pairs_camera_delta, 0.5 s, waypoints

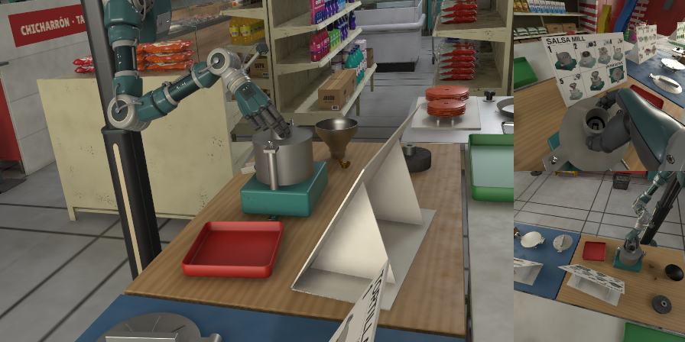R 58 -111 1365, 56 73 39, 20 34 -92, 57, tips 15 10 125, 24 83 126, 7 82 126, -10 40 66, -22 39 60. Base. Camera 588, -9 -93 -36

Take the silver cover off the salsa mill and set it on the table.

position x=+0 y=+0 z=+0 grip=-24 thumb thumb_x=+2 thumb_y=+31 thumb_z=-7 index index_x=-2 index_y=-16 index_z=-3 middle middle_x=-1 middle_y=-18 middle_z=-4 ring ring_x=+0 ring_y=+0 ring_z=-3 little little_x=+1 little_y=+0 little_z=-3 | base forward=+0 left=+0 turn_left=+0.0
